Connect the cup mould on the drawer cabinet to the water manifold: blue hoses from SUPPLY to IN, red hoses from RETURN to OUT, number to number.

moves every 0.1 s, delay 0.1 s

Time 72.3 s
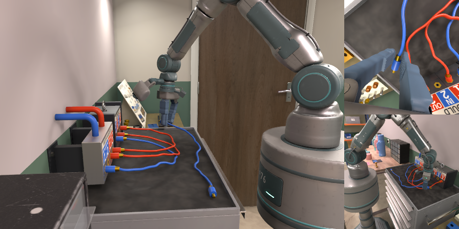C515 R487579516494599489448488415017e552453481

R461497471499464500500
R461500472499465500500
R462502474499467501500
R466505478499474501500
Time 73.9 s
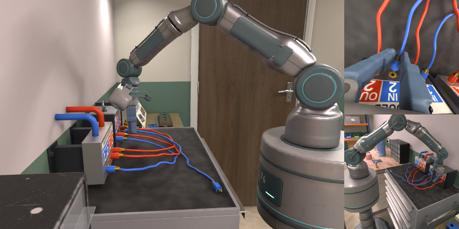C515 R460583501503599487509487401017e533469475

R491499499
R491499499
R490498498
R487497498
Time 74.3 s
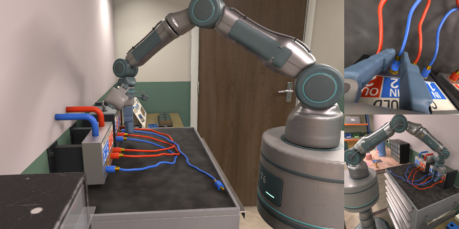C515 R458583501503599486508486401017e530472476

R486498498
R485498498
R485498498
R485498498
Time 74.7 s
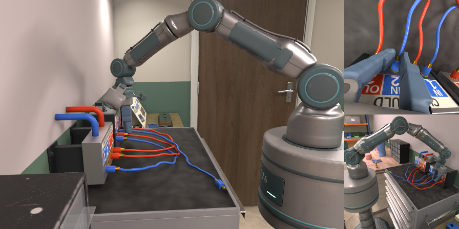C515 R457583501505599486508486401017e529475476

hold
hold
hold
R493498498
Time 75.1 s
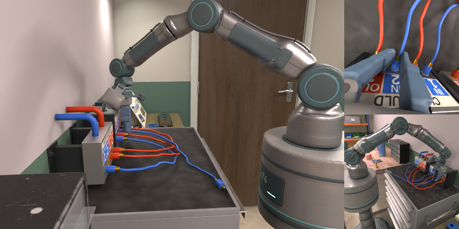C515 R456583501505599486508486401017e528475476

R497498499
R500498499
R502498499
hold
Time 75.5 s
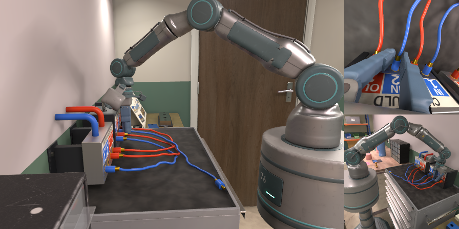C515 R456583501503599487508486401017e530473475

hold
R502498499500500500511
hold
hold
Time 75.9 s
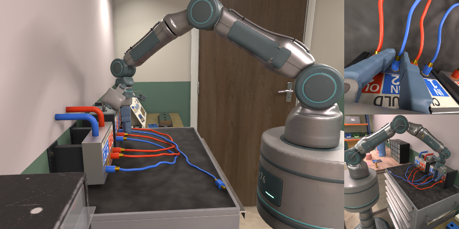C515 R456583501503599487508486401028e530472475

hold
R502498500
R503495499
R506490497501500501500
R514485490501498503500
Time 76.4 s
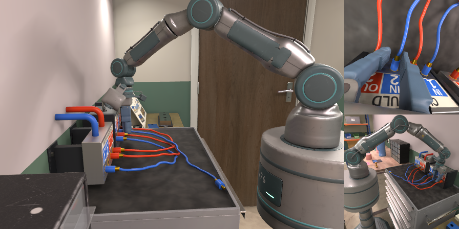C515 R456582501503599487508486401028e531471475

R523483480502494506500
R532484469504487510500
R538487461506480513500
R543491455508473514500
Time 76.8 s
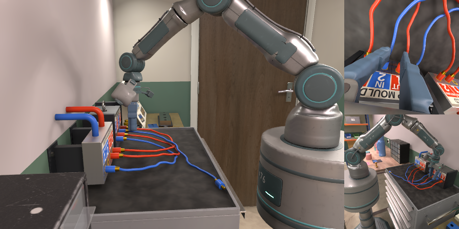C515 R466577492494599491522492403028e544453466

R545494453509468513500
R547498451509466510500
R547500451509465506500
R548501451508465502500
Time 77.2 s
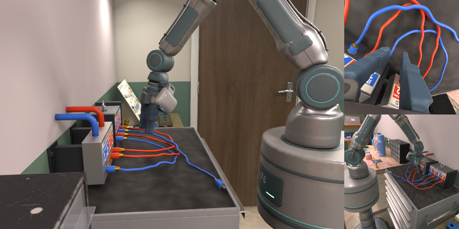C515 R486575470478598498567514427028e559439454

R548502451507465499500
R549504450507465496500
R549505450507465494500
R550506450506465491500
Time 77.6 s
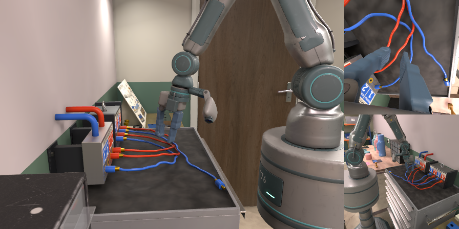C515 R503577452481598499592518464028e569434445

R550507451505466488500
R548508453504469486500
R545509457503473486500
R538510464502480486500
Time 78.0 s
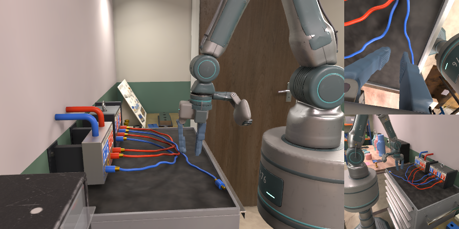C515 R524580430498600502599501515028e571433435

R532510472502487487500
R521508482501494490500
R512506490500499493500
R505503497500501496500
